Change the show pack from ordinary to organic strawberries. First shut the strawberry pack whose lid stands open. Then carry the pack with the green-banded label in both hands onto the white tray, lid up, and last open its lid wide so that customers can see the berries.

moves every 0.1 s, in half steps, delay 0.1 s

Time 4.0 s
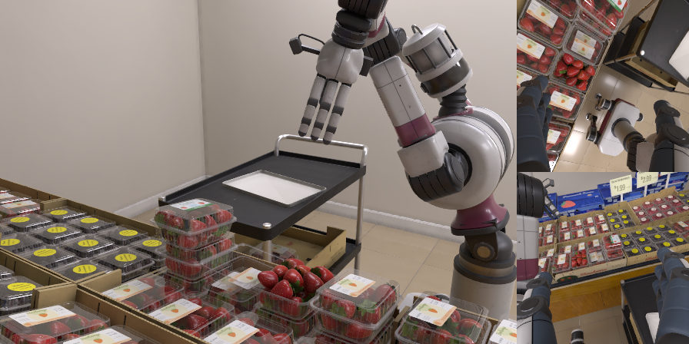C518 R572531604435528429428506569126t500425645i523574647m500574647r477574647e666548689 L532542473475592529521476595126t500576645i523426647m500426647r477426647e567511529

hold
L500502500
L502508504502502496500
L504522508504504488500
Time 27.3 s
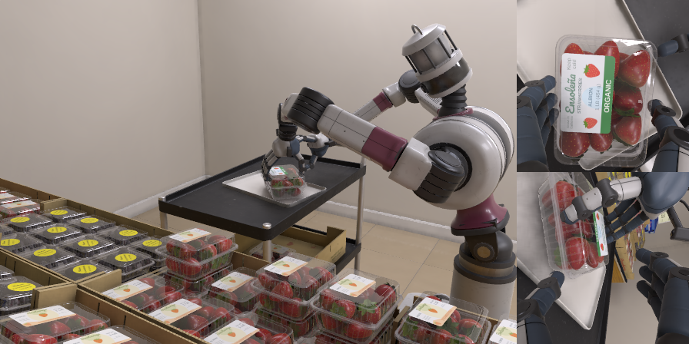C518 R535619669419528448467406501104t500437645i523554648m500558647r477557647e646557689 L522627645494595530598500519114t500567645i523436647m500435647r477435647e535554550

R498498492492532490500t500493500i500511499m500509500r500509500
R498502490492532492500t500495499i500506499m500504499r500505499
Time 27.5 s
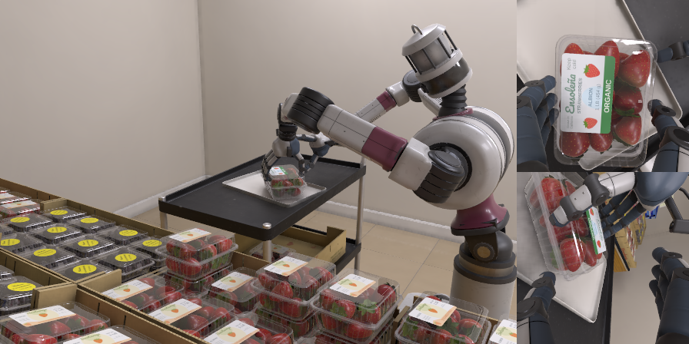C518 R534618669414529457464407508125t500428645i523569647m500571647r477570647e649557690 L522626645494595530598500519114t500567645i523436647m500435647r477435647e535554550

R498506490490532492500
R497510474490520492500t500498500e549624539
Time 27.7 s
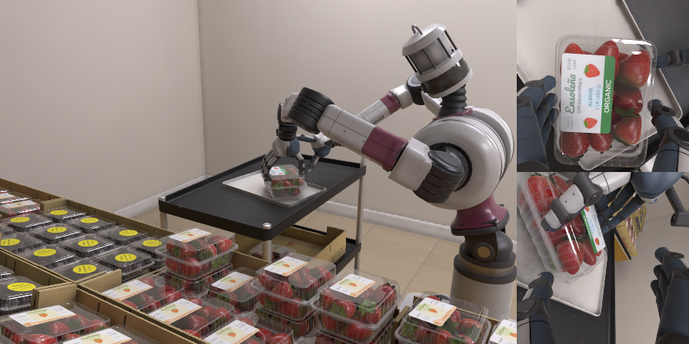C518 R534618668411531467463408516126t500426645i523572647m500573647r477572647e654560692 L522626645494595530598500519114t500567645i523436647m500435647r477435647e535554550

R499508478494512492500m500501500r500501500e543644529
R502500506498516496500e536624513
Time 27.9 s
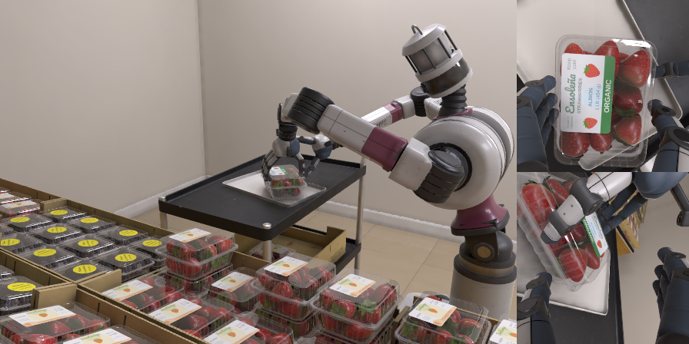C518 R534620665410533471461411521126t500424645i523574646m500574646r477574646e659572697 L522627645494595530598500519114t500567645i523436647m500435647r477435647e535554550

R502496516498518498500 Le496508498
R496496508498514500500
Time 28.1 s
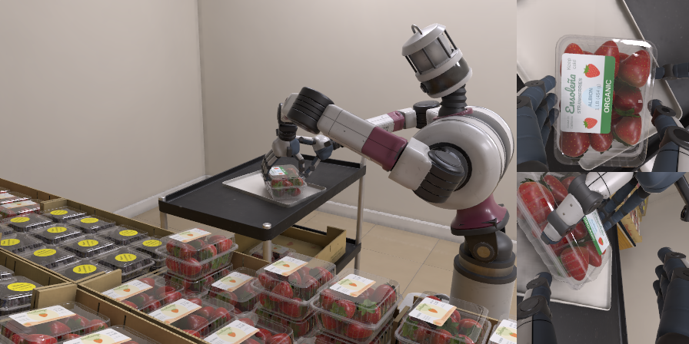C518 R534620666409534477461411524126t500424645i523574646m500574646r477574646e663586698 L522626645494595530598500519114t500567645i523436647m500435647r477435647e535554550

R482500498498508500500
R476500495
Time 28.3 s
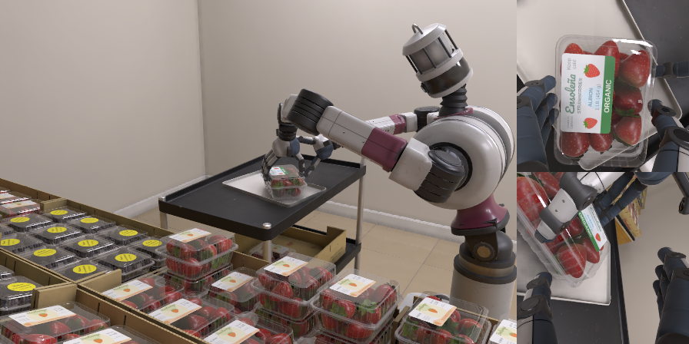C518 R533620667408535481461412526126t500424645i523574646m500574646r477574647e664591698 L522626645494595530598500519114t500567645i523436647m500435647r477435647e534555550

R476500495500502500500
R480500495 L498498500
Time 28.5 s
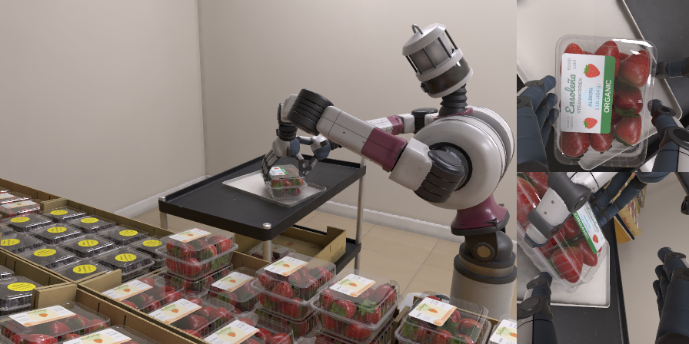C518 R531620666408535481461412527126t500424645i523574646m500574646r477574647e661592698 L522626645494595530598500520114t500567645i523436647m500435647r477435647e534555550

L498496500502500494500
R492498498 L500492500504502488500
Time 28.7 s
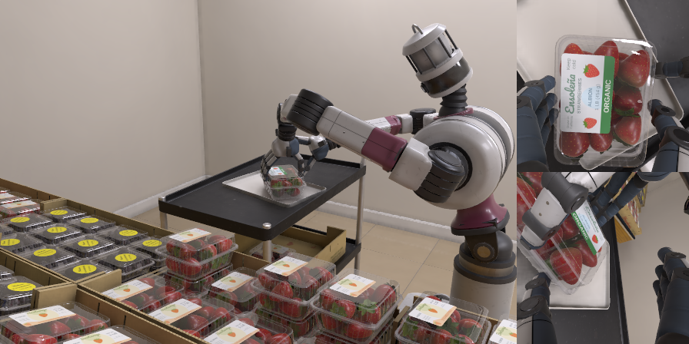C518 R529620666408535482461412527126t500423644i523574646m500574646r477574647e659592698 L522626645494595530598500520114t500567646i523435647m500435647r477434647e534555550

L498488500504502482500
Rt500503501 L498486500503502480500
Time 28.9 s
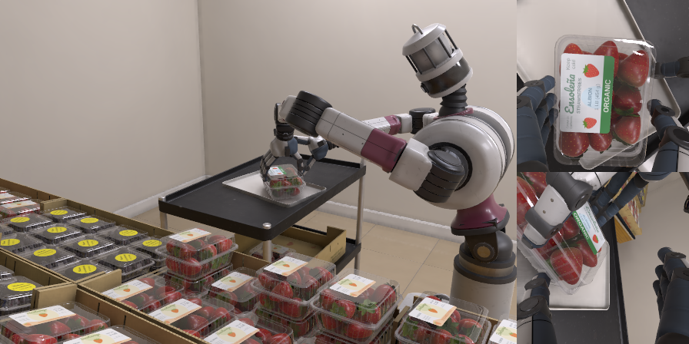C518 R529620666408535482461412527126t500422644i523574646m500574646r477574647e659592698 L521626645498595531598496520114t500566646i523435647m500435647r477434647e534556549

L498484500505502478500
Rt500504501 L498484498505502478500
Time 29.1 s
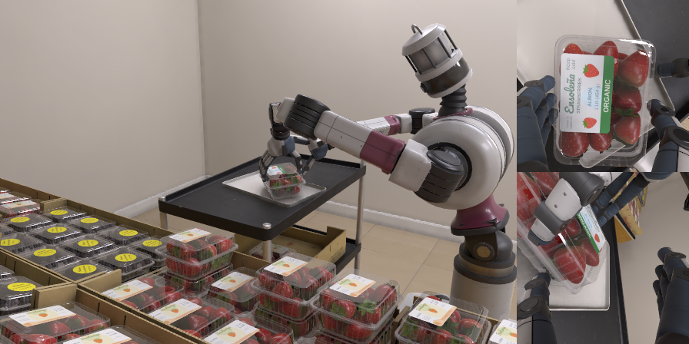C518 R529620666408536482461412527126t500423644i523574646m500574646r477574647e659592698 L520625645504595532597489520114t500566646i523435647m500434647r477434647e532558549

L496486498505502478500
Rt500506502 L496492498504500482500
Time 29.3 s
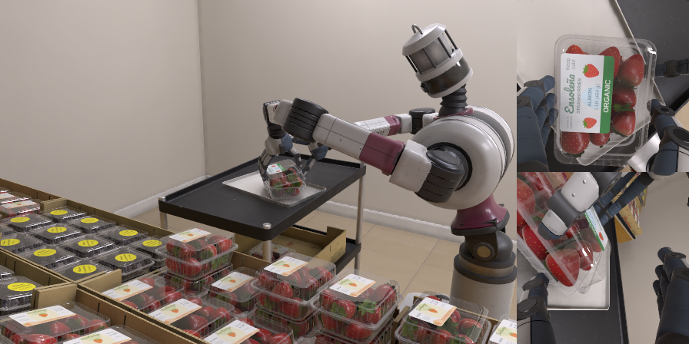C518 R529620666408535482461412527126t500421643i523574646m500574646r477574647e659592698 L520623644511593534596481519114t500566646i523435647m500435647r477434647e531560548

Rt500506503 L498494500504500488500
Rt500507503
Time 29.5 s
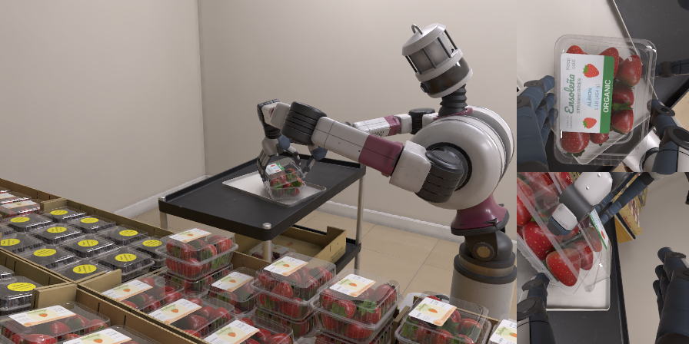C518 R529620666408535482461412527126t500422643i523574646m500574646r477574647e659592697 L519622644517592535595475520114t500566646i523435647m500435647r477434647e530562547

hold
Rt500507503
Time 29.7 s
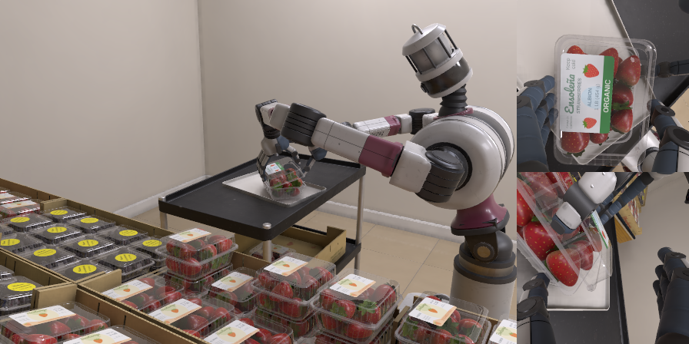C518 R529620666408535482461412527126t500422644i523574646m500574646r477574647e659592697 L519622644518592536595474520114t500566646i523435647m500434647r477434647e530563547

R500496500t500508503 L504500500500502498500
R514494502t500508504 L502496500502502492500
R526490505 L498492500504502484500
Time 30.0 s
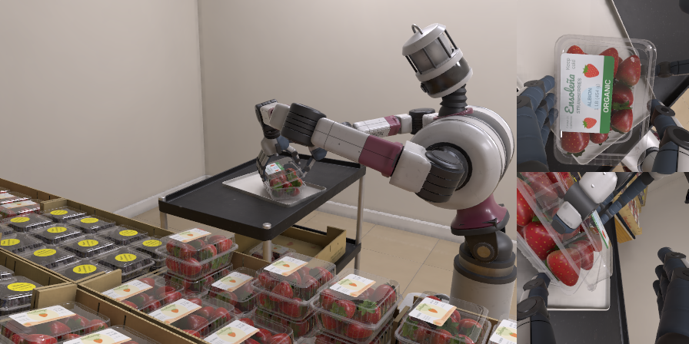C518 R529620666408535482461412527126t500423644i523574646m500574646r477574647e659592698 L519622644518592535595474519114t500566646i523435647m500435647r477434647e530563547

R524478505 L492490498503502480500
R514468502t500502501 L490490498503500480500
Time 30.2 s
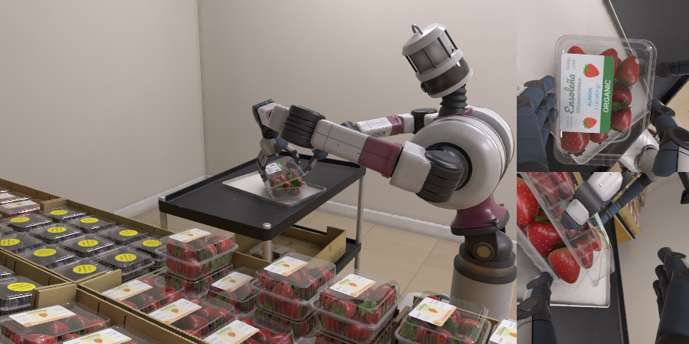C518 R532619666408535482461412527126t500427646i523574646m500574646r477574647e662592698 L519621644523590536593468519114t500566646i523435647m500435647r477434647e530565547

R506462500t500501500 L490490498503500480500
R502462500t500498499 L492492498504500482500
